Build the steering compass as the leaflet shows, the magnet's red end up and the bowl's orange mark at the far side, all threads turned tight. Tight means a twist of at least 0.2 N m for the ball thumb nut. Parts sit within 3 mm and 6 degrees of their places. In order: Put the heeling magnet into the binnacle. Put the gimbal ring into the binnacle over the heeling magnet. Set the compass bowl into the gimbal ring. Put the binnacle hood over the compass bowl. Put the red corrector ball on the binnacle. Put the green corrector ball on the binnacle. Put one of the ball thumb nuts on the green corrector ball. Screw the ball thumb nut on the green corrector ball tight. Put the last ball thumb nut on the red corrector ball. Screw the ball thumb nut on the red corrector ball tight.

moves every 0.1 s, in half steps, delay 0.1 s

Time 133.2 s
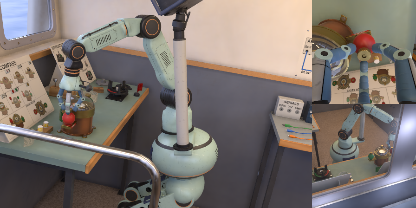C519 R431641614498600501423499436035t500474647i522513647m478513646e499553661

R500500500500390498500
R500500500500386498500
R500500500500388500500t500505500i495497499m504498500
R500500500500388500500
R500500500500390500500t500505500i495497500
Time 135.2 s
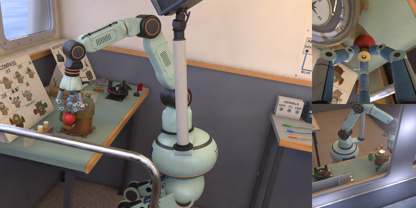C519 R431642614499600500498500400022t500482646i516509646m484510646e499553661

R500498500500604500500
R500498500500604500500
R500498500500602502500
R500498500500602502500
R500498500500598500500
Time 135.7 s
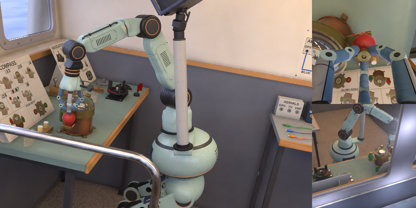C519 R431642614499600501417499444022t500482646i516509646m484510646e499553661

R498498502500588500500
R500498502500574500500
R500498500500560500500t500510496m511492494
R500498500500552500500
R500498502500548500500
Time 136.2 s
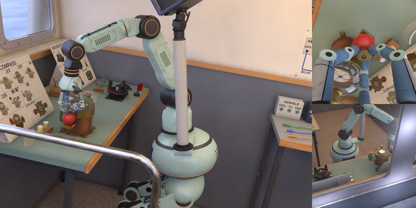C519 R431642614500600501401500511022t500481646i516509646m484510646e499554661

R500498502500546500500
R500498500500546500500
R500498500500546502500i486495493m510492494
R500498500502546502500
R500498500502544500500
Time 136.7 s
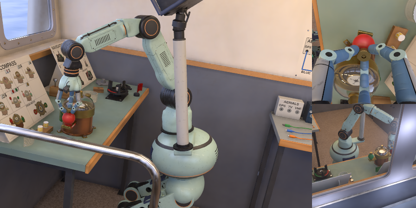C519 R431642614500600501417499556022t500481646i517508646m484511646e498554661

R500498502500532500500i485496493m509490494
R502498502500522500500
R502498502500518500500i485498494m509488494
R500498502500516500500
R500498502500516500500
